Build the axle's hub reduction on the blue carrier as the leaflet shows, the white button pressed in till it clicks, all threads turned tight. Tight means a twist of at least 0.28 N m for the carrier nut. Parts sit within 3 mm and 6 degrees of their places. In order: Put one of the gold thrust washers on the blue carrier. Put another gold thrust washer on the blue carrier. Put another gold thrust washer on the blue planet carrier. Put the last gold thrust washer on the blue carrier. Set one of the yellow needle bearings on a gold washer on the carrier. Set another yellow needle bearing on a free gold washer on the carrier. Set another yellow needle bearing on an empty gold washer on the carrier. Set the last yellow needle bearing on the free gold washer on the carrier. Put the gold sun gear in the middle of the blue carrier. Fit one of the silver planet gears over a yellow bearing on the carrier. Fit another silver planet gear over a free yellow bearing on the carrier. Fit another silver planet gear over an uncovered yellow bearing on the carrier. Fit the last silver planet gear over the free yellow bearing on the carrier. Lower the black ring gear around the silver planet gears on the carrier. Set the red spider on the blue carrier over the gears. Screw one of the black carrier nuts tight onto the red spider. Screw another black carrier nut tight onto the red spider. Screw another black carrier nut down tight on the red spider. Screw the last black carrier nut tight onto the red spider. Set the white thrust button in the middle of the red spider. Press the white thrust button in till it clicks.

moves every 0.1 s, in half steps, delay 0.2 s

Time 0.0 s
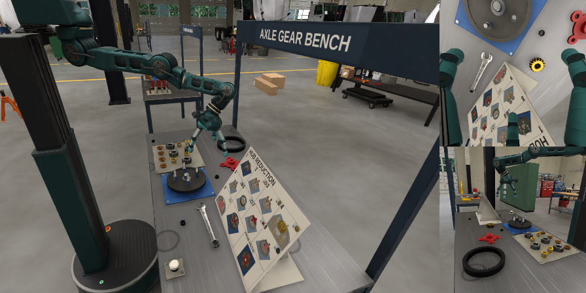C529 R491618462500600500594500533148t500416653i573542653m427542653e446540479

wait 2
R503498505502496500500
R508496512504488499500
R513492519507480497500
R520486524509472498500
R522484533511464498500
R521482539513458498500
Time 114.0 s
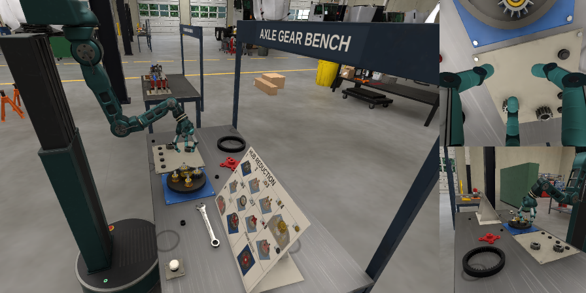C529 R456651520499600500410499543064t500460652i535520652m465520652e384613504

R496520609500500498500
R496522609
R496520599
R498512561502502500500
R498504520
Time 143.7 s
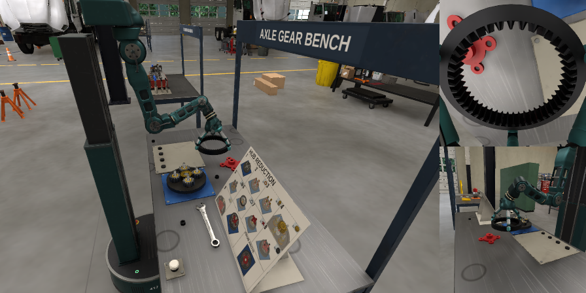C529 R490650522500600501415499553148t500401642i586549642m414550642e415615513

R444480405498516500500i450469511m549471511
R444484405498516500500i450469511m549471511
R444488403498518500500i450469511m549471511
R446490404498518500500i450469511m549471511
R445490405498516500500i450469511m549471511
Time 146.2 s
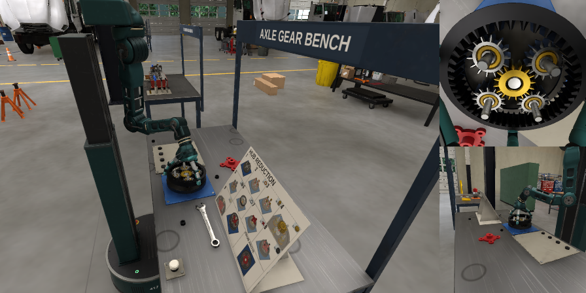C529 R462662473495600497437499577148t500401642i586550641m415549642e394614516

hold
R493504503
R493490503
R494478501
R494468501
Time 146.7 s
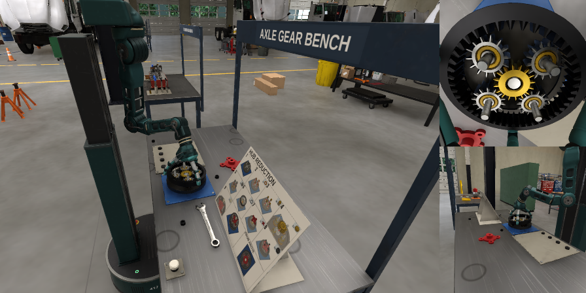C529 R462662473495600498437498577148t500401642i586549641m415549642e395614515

R498470502
R500480502
hold
hold
R500492500499500494500
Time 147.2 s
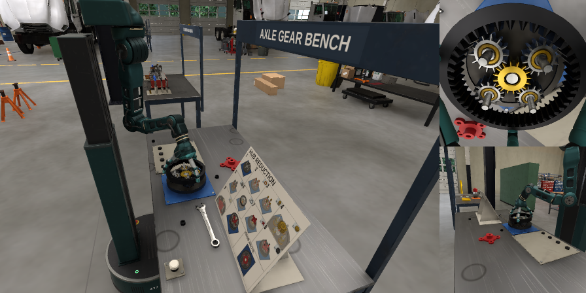C529 R462658474500600500436500577148t500401642i586549641m415549642e393614517

R498494500500500488500
R496498501
R498504502
R500510502
R500514500
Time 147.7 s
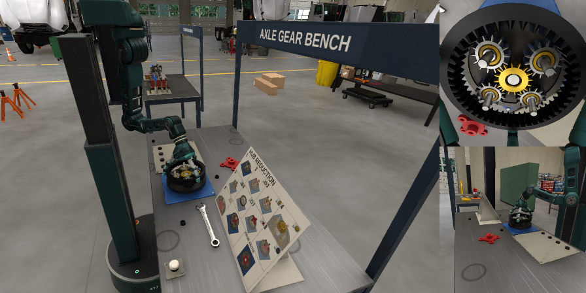C529 R462660473505600501436503577148t500401642i586549641m415549642e391613519

R500514500
R498514502
R498504502
hold
Ri450471512m551470511
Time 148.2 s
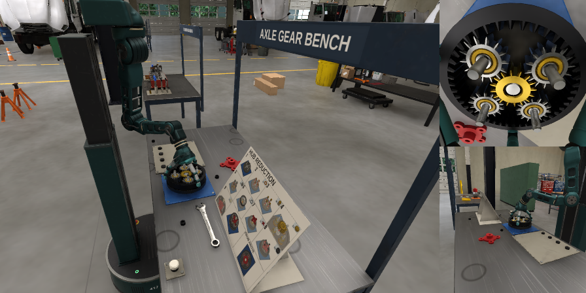C529 R462666474505600501436502577148t500401642i586549641m415549642e390613519

hold
R498500500t500529510i463478513m538478512
Rt500509504i488493507m512493507
R498498502t500499499i500500501m499500500
Rt500499499i501501500
Rt500499499i501501500m499500500
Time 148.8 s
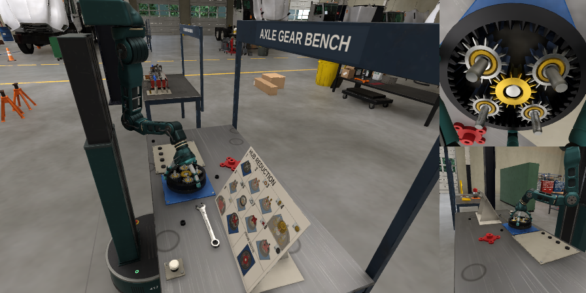C529 R462666473505600501436502577148t500401642i586550641m414550642e390613519

Rt500499499i501501500m499501500
Rt500494495i504502498m496502498
Rt500491493i505503497m495503497
Rt500493495i505503497
Rt500498499i503502498
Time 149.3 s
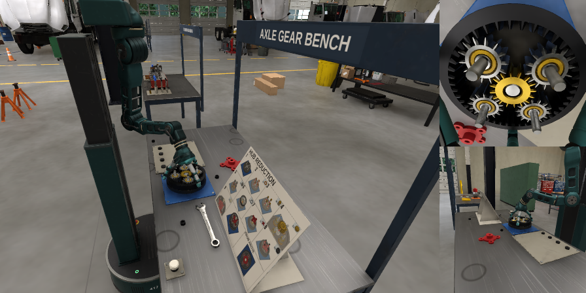C529 R462666473505600500436503577148t500397639i591552639m410552640e390613519

Ri501500499
Ri499500500
Rt500501501
hold
R500496500
R500476500
R500456500
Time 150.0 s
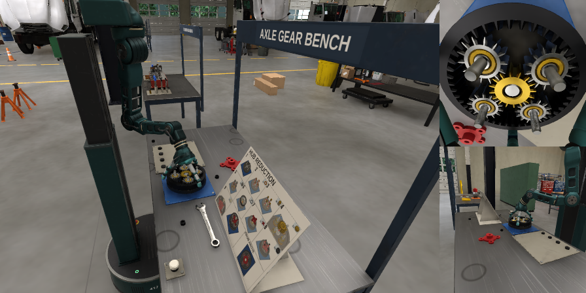C529 R462666474505600500436503577148t500392635i593554638m406554638e390613519

R500446500
R500448500
R500468500
hold
hold
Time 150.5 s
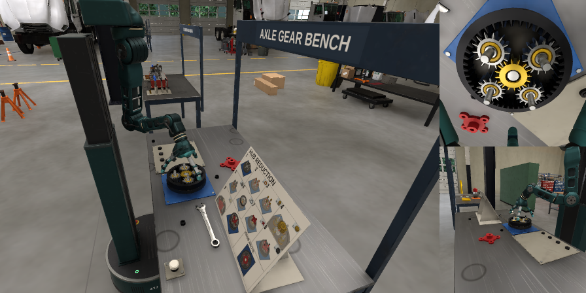C529 R462656474505600500436503577148t500392635i593554638m406554638e391613519

hold
Rt500501501i501500500m500500501
Rt500507506i495497504m505497505
Rt500515512i487493510m513492510
Rt500521515i482489513m519489513
Rt500518512i484491511m517490511
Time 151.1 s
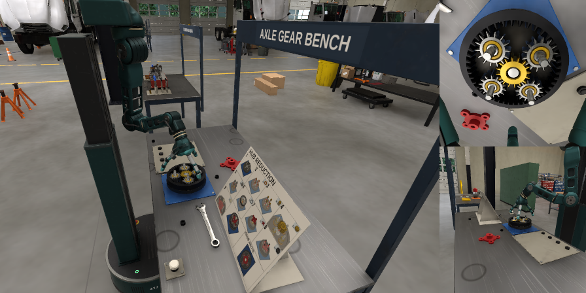C529 R462654474505600500436503577148t500398641i589552642m410552642e392613518

Rt500510506
Rt500504502i495497503
Rm502499501
hold
R509486506t500505500i495497500m505497500
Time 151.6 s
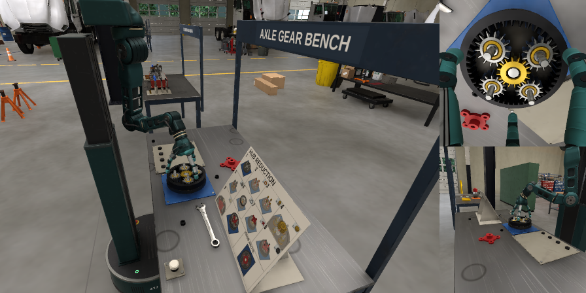C529 R462654474505600500436503577148t500416653i574543652m427542653e392613518

R523460517t500511500i490494500m510494500
R542456535500500502500t500511500i490494500m510494500
R565476554t500509500i490494500m509495500
R581494565t500506500i490494500m509495500
R586502570502500502500t500505500i490494500m509495500
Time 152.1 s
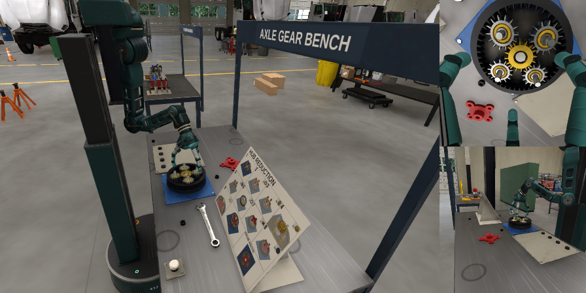C529 R468648479504600500436503577130t500427653i563537653m437536653e395614515

R584508570t500505500i490494500m509495500
R582516567500500502500t500507500i490494500m509495500
R580522567500500502500t500508500i490494500m509495500
R580526567502500502500t500508500i490494500m509495500
R580528567t500508500i490494500m510494500
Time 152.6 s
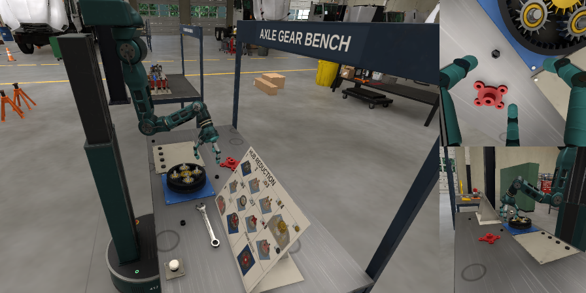C529 R493651499502600499436502577099t500438653i547527653m451528653e418614511

R581528565t500508500i490494500m510494500
R581528565500500500500t500509500i489494500m510494500
R580528567500500502500t500509500i494497500m511494500
R561522553t500511500i495497500m505497500
R530510524t500512500i497498500m505497500
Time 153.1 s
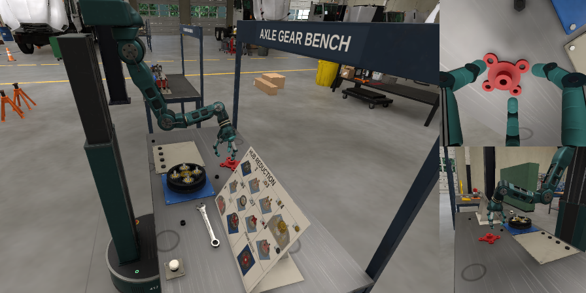C529 R515658517500600500436500577068t500451653i533519653m466520653e440608517

Rt500512500
Rt500509498i487492496m514492496
Rt500503500i499499500m501499500
Rt500501500m499501500
R500506500
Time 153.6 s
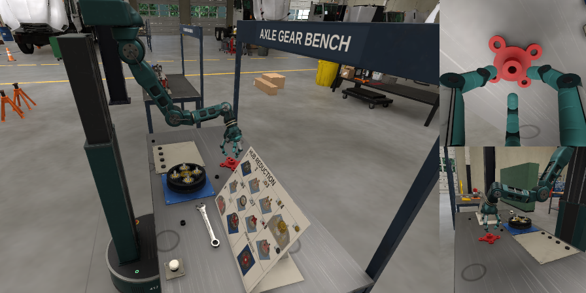C529 R519659520500600500436500577045t500466652i525514651m475514652e443606519

R502534500t500501500
R502562500
R500560500
R500540500
R500520500
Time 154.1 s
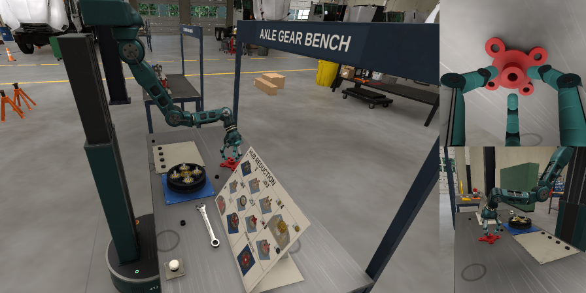C529 R519670521500600500436500577051t500466653i529517653m471517652e444606519

hold
hold
Rt500503500i497498500m502499500
Rt500505500i495497500m504498500
Rt500505500
Rt500505500i495497500m504498500
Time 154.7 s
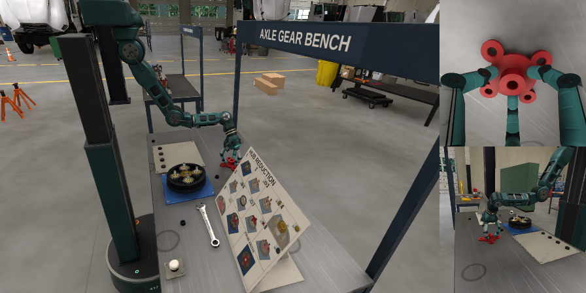C529 R519672521500600500436500577048t500468653i528516653m472516652e444606519

Rt500505500i495497500m504498500
Rt500505500i495497500m504498500
Rt500501499i498499499m501499499
Rt500510495i486492493m513492494
Rt500520490i475485485m525486486
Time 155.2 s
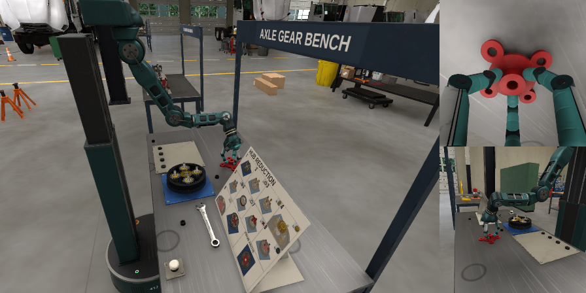C529 R519672520500600500436500577037t500474653i522513653m476514653e444606519

Rt500527486i467481478m532481479
Rt500526487i468482479
Rm531482480
hold
Rt500522489i471484482m528484483
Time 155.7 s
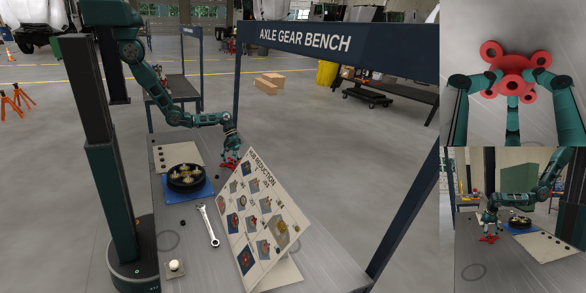C529 R519672521500600500436500577033t500475651i521512652m478513651e444606519

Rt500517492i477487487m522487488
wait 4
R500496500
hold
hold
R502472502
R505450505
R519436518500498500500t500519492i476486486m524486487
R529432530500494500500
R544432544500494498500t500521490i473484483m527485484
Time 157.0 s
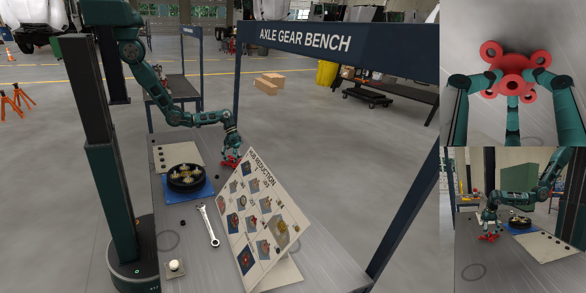C529 R520666521500600500436500577033t500475651i521512652m478513652e445605520

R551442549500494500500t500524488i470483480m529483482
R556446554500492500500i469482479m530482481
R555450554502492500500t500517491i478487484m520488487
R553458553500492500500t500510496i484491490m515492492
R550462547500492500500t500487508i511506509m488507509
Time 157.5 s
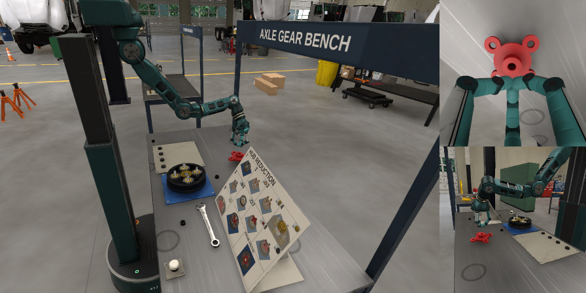C529 R533650534500600500431500573000t500492644i505503644m494503643e459595527

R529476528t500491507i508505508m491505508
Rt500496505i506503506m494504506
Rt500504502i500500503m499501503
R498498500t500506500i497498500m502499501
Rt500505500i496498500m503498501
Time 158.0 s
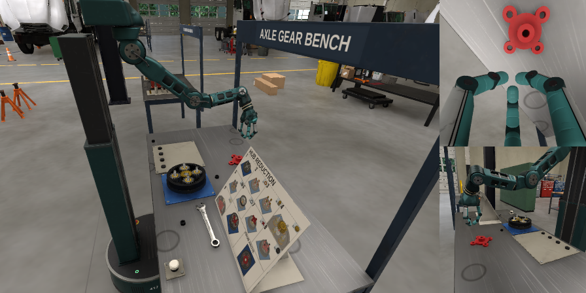C529 R541644542500600500428500570014t500485652i512507652m486508652e466587532

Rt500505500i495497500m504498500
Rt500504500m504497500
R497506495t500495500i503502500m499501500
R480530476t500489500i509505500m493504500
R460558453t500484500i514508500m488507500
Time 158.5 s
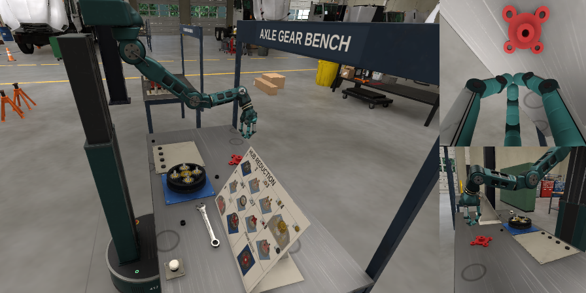C529 R541644542500600500428500570002t500492653i508504653m491505653e466588531

R450572443t500482500i516509500m485509500
R454568446t500484500i515508500m486508500
R472540466t500490500
R490514490
hold
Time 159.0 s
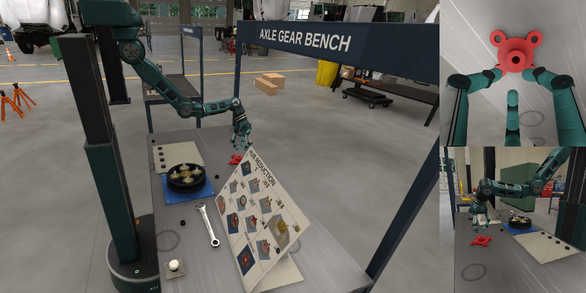C529 R531657531500600500428500570040t500471653i524514653m476514653e455598525

hold
hold
hold
R500532498
R502564498
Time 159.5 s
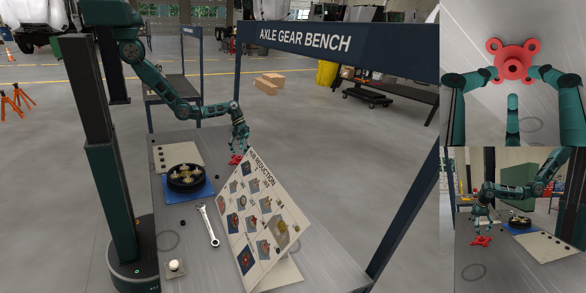C529 R530659530500600500428500570051t500466653i529517653m471517653e454600524

R500564500
R502542502
R500520500
hold
R498500500
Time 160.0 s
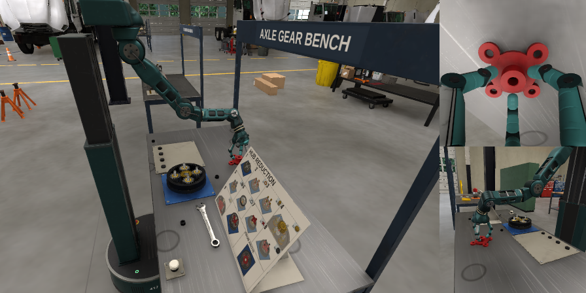C529 R530671530500600500428500570051t500466653i529517653m471517653e456598524

Rt500503500i497498500m503499500
Rt500505500i495497500m504497500
Rt500505500
Rt500505500i495497500m504497500
Rt500505500i495497500m504497500
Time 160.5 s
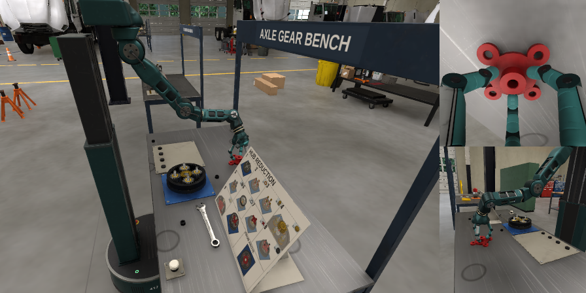C529 R530672530500600500428500570044t500470653i526515653m474515653e456598524

Rt500505500i495497500m504497500
Rt500501500i499500500m504497500
Rt500505498i493496497m506497498
Rt500516494i480488490m518490491
Rt500521490i474485485m524486486
Rt500520491
hold
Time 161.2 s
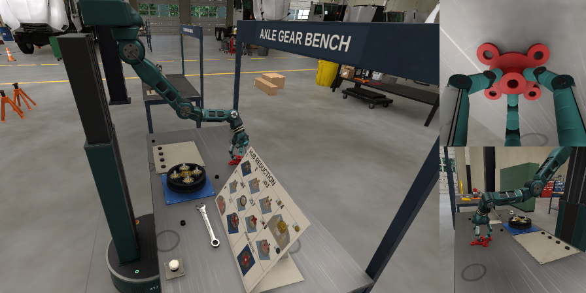C529 R530672530500600500428500570034t500475653i522513653m479512652e456598524

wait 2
R498472498
R491446492
R471434474500502500500t500521490i473484484m526485485
R444436454500506500500t500524488i470482481m529484482
R426444440500506500500t500526486i467481478m531482479
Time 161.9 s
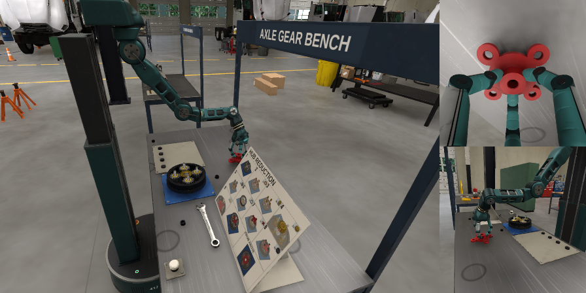C529 R528664527500600500429500570033t500475652i522513653m479512652e451602522

R423452436500506500500
R421458435500508500500
R423458438500508500500
R423460438500508500500
R423460436500506500500
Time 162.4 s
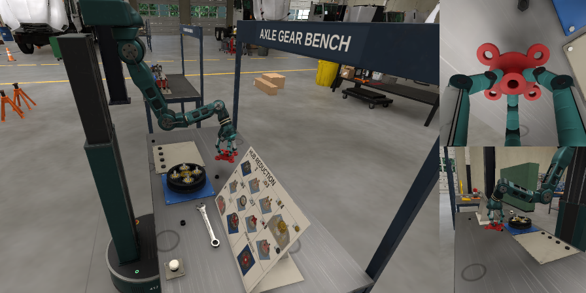C529 R509653512500600500433500574032t500476652i522512652m479512652e435610515

R421462435498506500500
R420464433498508502500
R420474433500508502500
R419482435500508500500
R418490433498506500500
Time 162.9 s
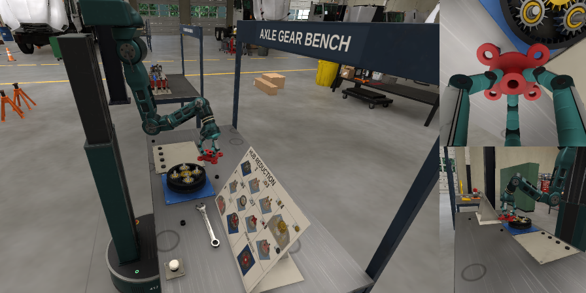C529 R488644495500600500438500579032t500476652i522512652m479512652e418614510

R418492433498506500500
R417496435500508500500
R423496438500508502500
R453496462
hold
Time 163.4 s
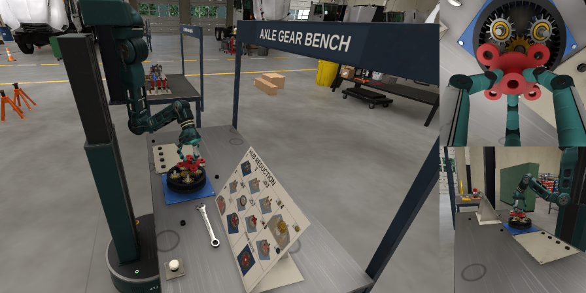C529 R464643475500600501444500583032t500476652i522512652m479512652e399615513

R502496500498500500500
hold
hold
hold
hold
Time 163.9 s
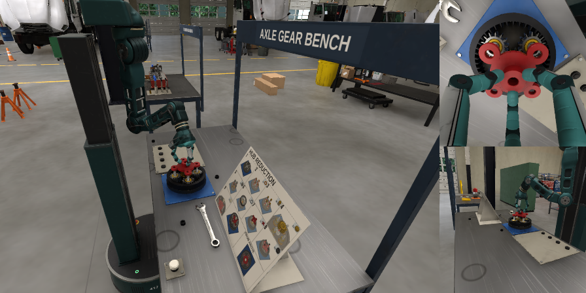C529 R462644474500600500445500583032t500476652i522512652m479512652e398615514

R498496500
hold
R500498500
hold
hold
R498494500
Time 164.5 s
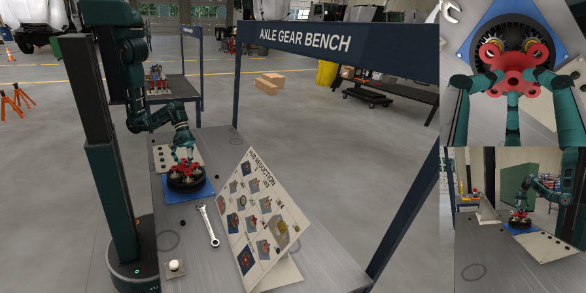C529 R462644473500600500445500583032t500476652i522512652m479512652e398615514

R498500500
R500512500t500525487m532483478
R500520500
R500522500
R498522500
R498522502
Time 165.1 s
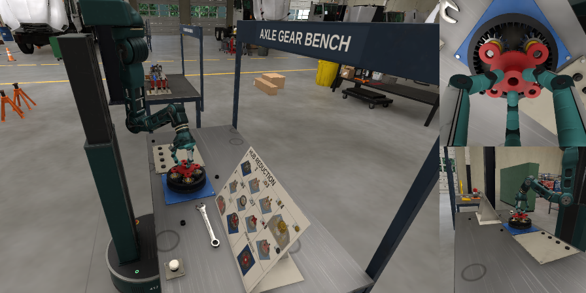C529 R462647473500600500445500583032t500476652i522512652m479512652e397615515

R500518502t500513494i482490491m518491491
R500508500t500501500i499500500m501500500
Rt500499500i501500500m499500500
Rt500499500i501501500m499501500
Rt500498499i501501499m499501499
